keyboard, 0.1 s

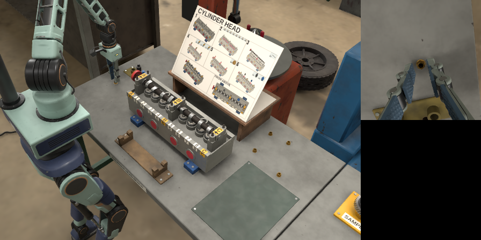R -319 1080 1370, 0 100 0, -69 0 72, 25. Base. Camera 1120, 0 71 70, 100 0 0

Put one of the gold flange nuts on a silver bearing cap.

> f3
